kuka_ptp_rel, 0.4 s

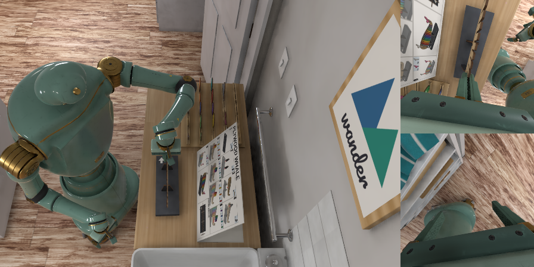R joints -4 5 -8 107 39 -112 45, 320 -221 609, 0 0 -100, 0 -100 0, 110. L joints 92 29 -72 110 137 -134 74, 449 104 980, 0 1 -100, -83 -56 0, 3. Torso joints 269. Base. Camera 842 -410 2200, -24 48 -85, 85 52 5

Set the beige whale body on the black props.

R: PTP_REL {A1 0.03, A2 0.04, A3 0.04, A4 -0.06, A5 0.06, A6 0.04, A7 -0.05}
L: PTP_REL {A1 -1.43, A2 -0.79, A3 -0.24, A4 -0.32, A5 -2.06, A6 0.61, A7 -0.36}
L: GRIP(0.0)
